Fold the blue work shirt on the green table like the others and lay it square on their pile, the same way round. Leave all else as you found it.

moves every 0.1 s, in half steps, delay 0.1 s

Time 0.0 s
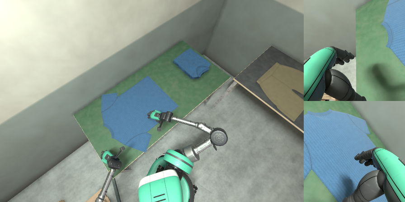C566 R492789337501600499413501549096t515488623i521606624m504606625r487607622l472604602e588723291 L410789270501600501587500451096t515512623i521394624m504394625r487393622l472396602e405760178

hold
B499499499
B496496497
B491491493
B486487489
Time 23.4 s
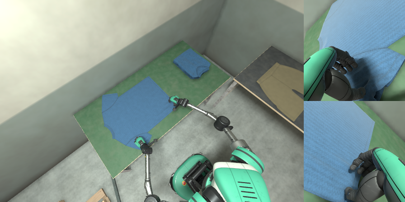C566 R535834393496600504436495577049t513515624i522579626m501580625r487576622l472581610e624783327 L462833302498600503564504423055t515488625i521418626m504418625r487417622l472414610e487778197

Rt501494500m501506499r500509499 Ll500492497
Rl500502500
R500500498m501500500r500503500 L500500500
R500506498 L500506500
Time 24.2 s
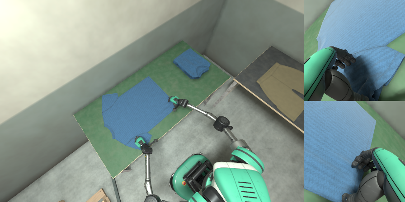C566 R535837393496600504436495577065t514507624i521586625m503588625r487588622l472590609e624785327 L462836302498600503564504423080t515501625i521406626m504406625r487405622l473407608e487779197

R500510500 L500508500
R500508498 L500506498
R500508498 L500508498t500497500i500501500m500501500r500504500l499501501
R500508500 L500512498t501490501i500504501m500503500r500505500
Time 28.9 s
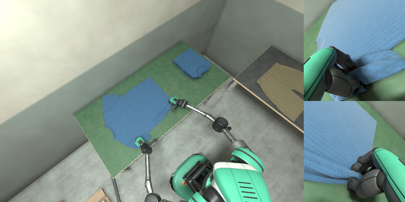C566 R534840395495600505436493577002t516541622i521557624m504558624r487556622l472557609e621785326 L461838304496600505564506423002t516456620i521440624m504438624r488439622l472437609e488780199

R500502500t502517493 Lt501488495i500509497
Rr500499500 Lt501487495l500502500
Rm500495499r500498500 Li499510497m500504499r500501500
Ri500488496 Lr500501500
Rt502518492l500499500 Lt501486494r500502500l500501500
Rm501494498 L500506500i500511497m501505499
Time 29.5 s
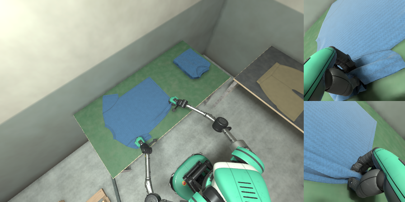C566 R534840395495600505436493577001t516541622i521557624m504557624r487554622l472556609e621785326 L461838304496600505564506423001t516456621i521440624m504440624r488442622l472440609e488780199

R500502500r500498499
R502498498500500500500 L503502496l500501500
R503492496502500500500t502519492i499488496 L505496495500500500500t501484493i499512496m500505498r500501500l500502500
R505486495l501499500 L505490493502500502500
R505482493502500502500 L505484493r500501500
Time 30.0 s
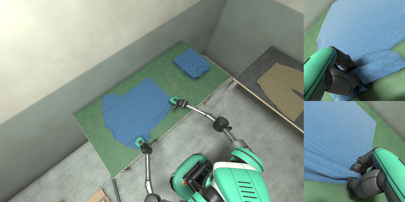C566 R535839394495600506436492576001t516541622i521557625m504556625r487554622l472555609e624786326 L461837304496600505564507423001t516456621i520440625m504441624r488443622l472442609e487780197

R505482493t502520491i499487495m500494497r501498500l500499500 L505482493504500503500m500506498r500501500
R507484495502500502500 L505482493
R505484495m500494498 L505484495502500502500i500513496
R505484495 L505482495502500502500t502484493
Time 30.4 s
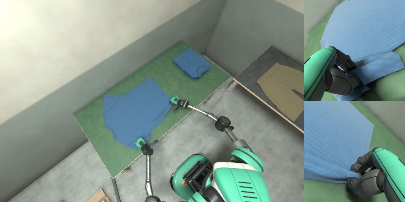C566 R536835393494600507436490576001t516541622i522557625m504556624r488553622l472554609e628786327 L462833302494600507564509424001t516456621i520440625m504441625r488444622l472442609e487779195

R503486494 L503488494502500500500r500501500l501501500
R501492496502500500500l500499500 L503494496t502483492i500513495
Lm501506498l500501500
hold
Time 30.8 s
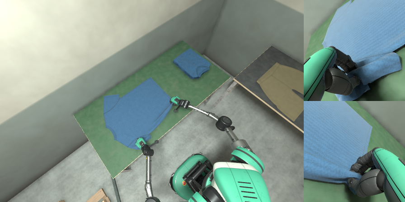C566 R536833392494599508436489576001t516541623i522557625m504556625r488552622l472553609e629785328 L463832302494599508564510424001t517456622i522440625m504441625r488445622l473443609e487779194

hold
Li498513495r500501500
Lt501482492
hold
Li500514495
Ll500501500
Lm500507497
hold
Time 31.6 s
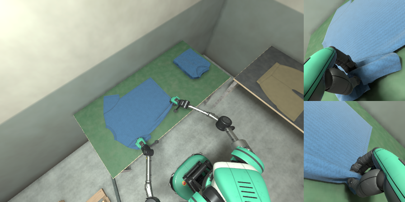C566 R536834392494599508436490576001t516541623i522557625m504556625r488552622l472553609e629785328 L463832302494599508564510424000t517456622i522440625m504441625r488446622l472444609e487779194

R502500498 L502500498
R505500495 L505500495e499492496
R510500490 L508500489
R513498486500500502500 L513496486502500502500
R516500481502500502500 L516498481
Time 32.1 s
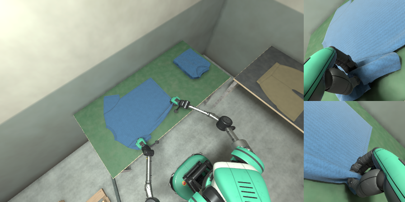C566 R537834391493599508436489576001t516541623i522557625m504556625r488552622l472553609e632786328 L464832300493599508564511424000t517456622i522440625m504442625r488446622l472445609e486778192

R521498476 L521498476502500500500
R524498472e542500506 L522500472502500500500
R524500472502500502500e542498504 L524500472
R524500472 L524500472502500502500
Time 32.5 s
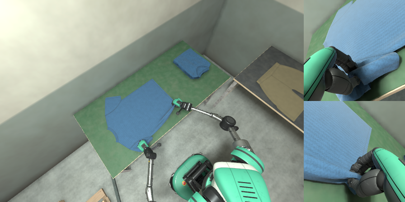C566 R542833386492599510436488576001t516541623i522557625m504556625r488552622l472553609e641787329 L468832295492599510564512424000t517456622i522440625m504442625r488446622l472445609e486778185

R524498472 L524498472
R524500472500500500500 L524500470502500500500
R522498472502500500500 L524498472
R524500472502500500500 L524500472502500500500
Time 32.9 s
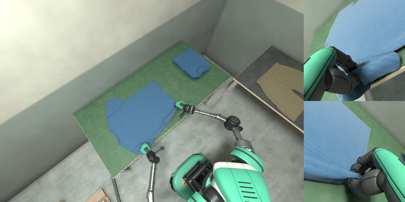C566 R547833380491599511437486576001t516541623i522557625m504556625r488552622l472553609e649787328 L473832289491599511564515424000t517456622i522440625m504442625r488446622l472445609e487777179

R524500472 L524500472
R524500472500500502500 L524500472502500502500
R522498472502500502500 L523498474
R521498474 L523500474
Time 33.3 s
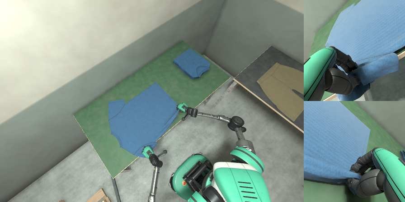C566 R552833374490599512437484576001t516541623i522557625m504556625r488552622l472553609e656787327 L478832283489599513563516424000t517456622i522440625m504441625r488446622l472445609e488776173

R519500477 L519498477
R516500483500500500500 L516500481502500500500
R512500488 L511500486
R508500491 L508500491
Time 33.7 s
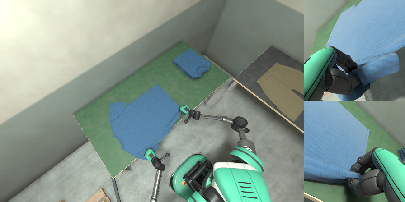C566 R556833369489599513437483576001t516541623i522557625m504556625r488552622l472553609e660787326 L482832278489598514563517425000t517456622i522440625m504441625r488446622l472445609e489775169

hold
hold
hold
hold
R500498498
